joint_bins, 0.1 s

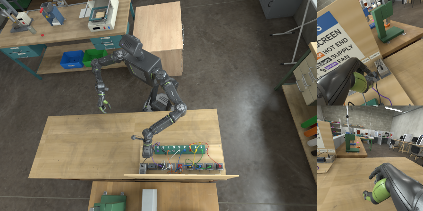R joints 61 54 -69 120 45 -42 74, 496 -77 184, 11 58 -80, 96 14 23, 24, tips 15 20 124, 15 74 125, 6 43 74, -10 40 66, -21 39 59. L joints 84 66 -83 85 60 -63 67, 586 450 178, 12 -15 -98, -79 -61 0, 0, tips 11 -36 124, 18 -56 126, 6 -45 63, -10 -43 56, -22 -42 51. Torso joints 468. Base. Camera 584 828 1492, -26 -38 -89, -61 78 -15

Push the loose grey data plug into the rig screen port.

127 142 129 128 137 138 118 64 128 128 128 128 128 128 128 128 128 128 128 128 128 128 128 128 121 127 113 123 127 124 0 129 128 128 128 128 128 128 128 128 128 128 128 128 128 128 128 128 128 128
